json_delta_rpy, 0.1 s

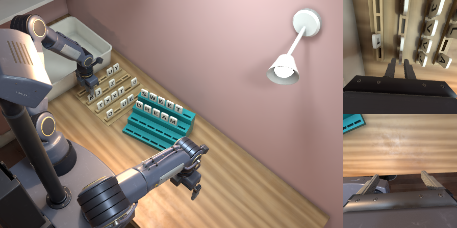R 261 -320 282, 0 0 -100, 0 -100 0, 110. L 411 364 83, 0 0 -100, -3 -100 0, 21. Base. Camera -168 -573 1342, 48 36 -80, 66 -75 6

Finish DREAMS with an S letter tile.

{"left": {"position": {"x": -0.4, "y": -0.4, "z": -0.8}}}
